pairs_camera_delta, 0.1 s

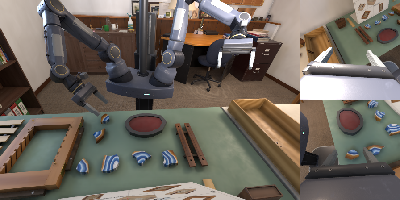R -230 34 672, 68 65 33, -16 57 -80, 82. L 372 -153 624, -24 95 -20, -89 -14 43, 110. Base. Camera 1308, 4 -81 -59

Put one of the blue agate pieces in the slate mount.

R: position x=-2 y=+25 z=+14 rotation rx=-0.2 ry=+0.0 rz=+0.0 | L: position x=+0 y=+0 z=+0 | base forward=+0 left=+0 turn_left=+0.0
